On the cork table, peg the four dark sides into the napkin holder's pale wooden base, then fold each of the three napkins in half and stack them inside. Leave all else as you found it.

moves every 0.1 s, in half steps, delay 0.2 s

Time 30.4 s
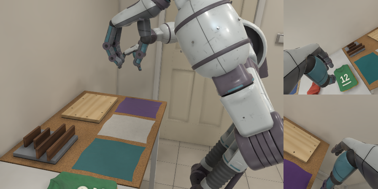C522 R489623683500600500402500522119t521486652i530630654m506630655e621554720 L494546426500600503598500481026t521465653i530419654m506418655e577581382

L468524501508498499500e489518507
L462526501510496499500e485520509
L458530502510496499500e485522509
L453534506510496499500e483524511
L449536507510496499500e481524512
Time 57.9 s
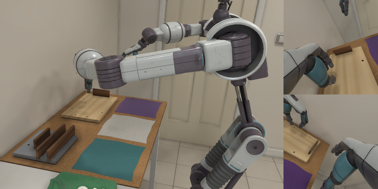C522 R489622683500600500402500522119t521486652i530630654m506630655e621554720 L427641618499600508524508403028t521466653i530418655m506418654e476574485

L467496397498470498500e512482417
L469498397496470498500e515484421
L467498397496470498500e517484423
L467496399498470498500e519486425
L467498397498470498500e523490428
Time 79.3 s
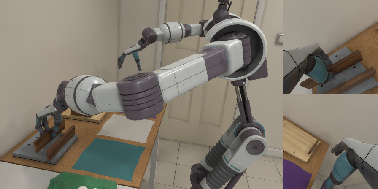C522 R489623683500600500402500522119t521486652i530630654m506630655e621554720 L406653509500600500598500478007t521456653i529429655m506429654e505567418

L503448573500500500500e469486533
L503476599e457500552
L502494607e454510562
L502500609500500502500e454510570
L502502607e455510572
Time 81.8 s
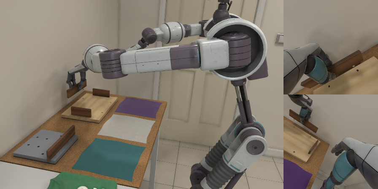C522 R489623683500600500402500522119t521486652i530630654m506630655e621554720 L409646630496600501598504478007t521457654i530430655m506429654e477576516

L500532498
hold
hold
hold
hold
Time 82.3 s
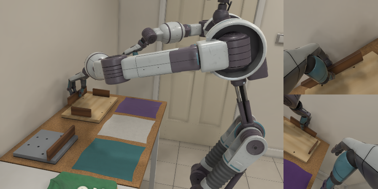C522 R488623683500600500402500522119t521486652i530630654m506630655e621554720 L409655630496600501597504478007t521457654i530430655m506429654e478580517

hold
L498498498
L498498498
hold
hold
L500506500500498500500
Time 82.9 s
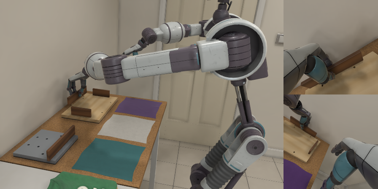C522 R489623683500600500402500522119t521486652i530630654m506630655e621554720 L409655630496600501597505478007t521457654i530430655m506429654e478580516

L500512500500496502500
L502514500502496502500
L502512500502496502500
hold
hold
hold
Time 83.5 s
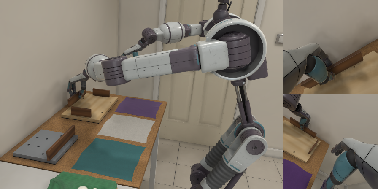C522 R489623683500600500402500522119t521486652i530630654m506630655e621554720 L409658630494600502598506481007t521457654i530430655m506429654e479582517

L500500500
L500502500
L500506500
L500512500500500498500
L500516500
L500516502
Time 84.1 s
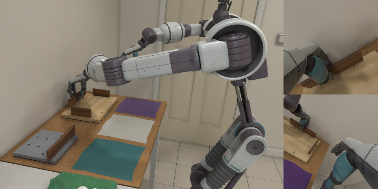C522 R489623683500600500402500522119t521486652i530630654m506630655e621554720 L409659630494600502598506481007t521457654i530430655m506429654e479583517

L502518500e501504508
L502518500e503502506
L500512500e502502504
hold
hold
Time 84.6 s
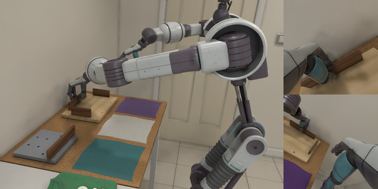C522 R489622683500600500402500522119t521486652i530630654m506630655e621554720 L409663630495600502598505481007t521457654i530430655m506429654e480584518

hold
Lt503487496i500509497m500503499
Lt501495499i500503499m500501500
Lt500501500i500499500m500499500
hold
Lt500501500i500499500m500499500
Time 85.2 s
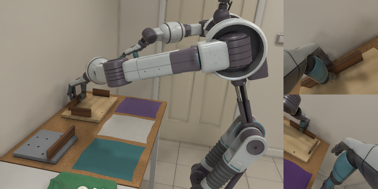C522 R489623683500600500402500522119t521486652i530630654m506630655e621554720 L409663630495600502598505481009t521458654i530429655m506428655e480584518

Lm500499500
Lt500503500i500497500m500497500
Lt500506500i500492500m500494500
Lt500508500i500491500m500491500
Lt500505500m500494500
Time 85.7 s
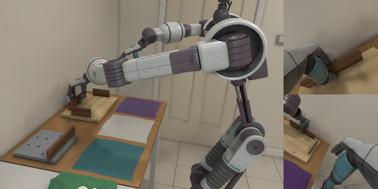C522 R489623683500600500402500522119t521486652i530630654m506630655e621554720 L409664630495600502598505481016t521461654i530425655m506424654e480584518

hold
hold
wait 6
L500496500
L500476500
L500450500
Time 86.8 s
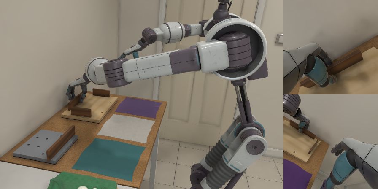C522 R489623683500600500402500522119t521486652i530630654m506630655e621554720 L409664630495600502598505481027t521466654i530419655m506418655e480584518

L498426498
L501418492e484454480
L501426464
L504444436498500498500
L506470408
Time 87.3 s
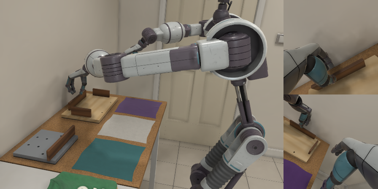C522 R489623683500600500402500522119t521486652i530630654m506630655e621554720 L409646627494600502598506481027t521466654i530418655m506418655e477575512

L508486394e494488393
L506498386e498488387
L506498386498502496500e504488390
L508500388e510492390
L508498388e516492393
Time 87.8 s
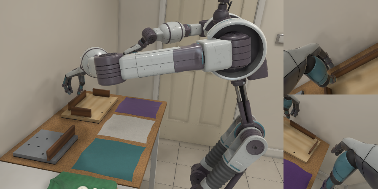C522 R489623683500600500402500522119t521486652i530630654m506630655e621554720 L411642601495600501598505481027t521466654i530419655m506418655e476572485

L508500386e520492393
L506498386500500496500e525488396
L508498386e529488398
L508496388498502496500e533486401
L508500388e537490405
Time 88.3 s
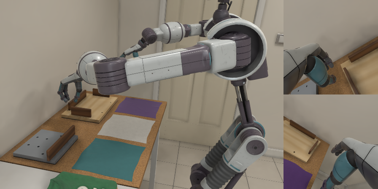C522 R488622683500600500402500522119t521486652i530630654m506630655e621554720 L413641571496600501598504480027t521466654i530418655m506418655e482569457

L506498388e541488407
L508498388e546486408
L508500388e548484414
L508496390500502496500
L508496388
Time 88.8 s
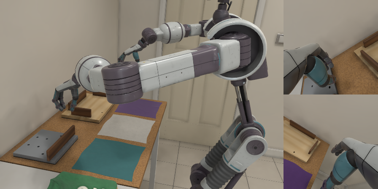C522 R489622683500600500402500522119t521486652i530630654m506630655e621554720 L416640542497600501598503480027t521466654i530418655m506418655e493566433

L508498388
L508500390498500498500e556484431
L505516398e552486440
L504534412e544496454
L505552446500502498500
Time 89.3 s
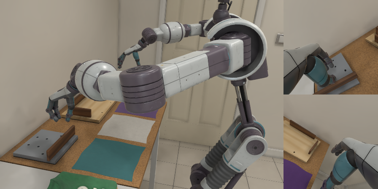C522 R489622683500600500402500522119t521486652i530630654m506630655e621554720 L418641513499600500598501478027t521466654i530418655m506418655e508563413

L500548478
L500534496
hold
hold
hold
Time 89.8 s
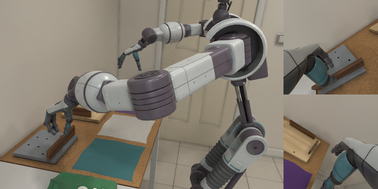C522 R488623683500600500402500522119t521486652i530630654m506630655e621554720 L418650506500600500597500478027t521466654i530418655m506418655e512565410

hold
hold
L496518502
L494536503
L496548504
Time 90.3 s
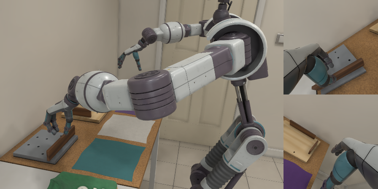C522 R489623683500600500402500522119t521486652i530630654m506630655e621554720 L418651506500600500597500478027t521466654i530418655m506418655e511566410

L496546502
L500544500
L502538498e495510508
L500522500
L500508500
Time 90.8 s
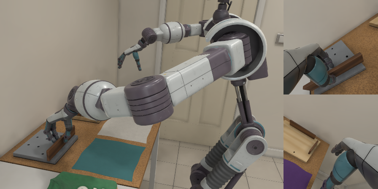C522 R489623683500600500402500522119t521486652i530630654m506630655e621554720 L418663507500600500597500478027t521466654i530418655m506418655e510571413

hold
L500500500
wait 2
Lt500494500i499505500m500504500
Lt500492500i499507500m500505500
Li500507499m500505500
Lt500499499i500507499m500505500
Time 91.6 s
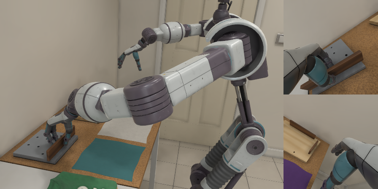C522 R489623683500600500402500522119t521486652i530630654m506630655e621554720 L417664507500600500597500478023t521464654i530421655m506420655e510571413

Li500506500m500505500
Lm500505500
Li500505500m500505500
Li500506500m500505500
Li500502499m500505499
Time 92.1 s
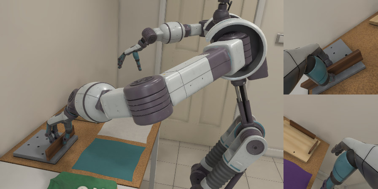C522 R489623683500600500402500522119t521486652i530630654m506630655e621554720 L417664507500600500597500478012t521461653i530430655m506428655e510571413

Li500503499m500502500
Lt501492498i500505498m500501499
Lt502486496i500509497m500502498
Lt502482495i499512496m500504498
hold
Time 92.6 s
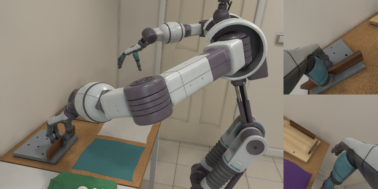C522 R489623683500600500402500522119t521486652i530630654m506630655e621554720 L417664507500600500597500478008t521462653i530433655m506432654e510571413

Lm500505498
hold
Li500512495
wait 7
L500492500
L500476500
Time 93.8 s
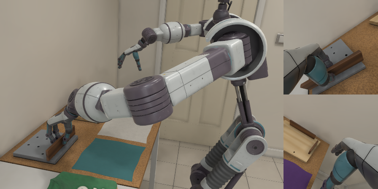C522 R489623683500600500402500522119t521486652i530630654m506630655e621554720 L417664507500600500597500478007t521460653i530434655m505432654e510571413

L500458500
L500442500
L500424502
L501406506e503460490
L509412531
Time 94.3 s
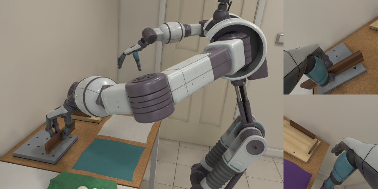C522 R489623683500600500402500522119t521486652i530630654m506630655e621554720 L418652507500600500597500478007t521460653i530434655m505432654e511567411

L522442566
L534478595500500500500
L534492608e453508552
L536498610e451508558
L536498608500500502500e450512564
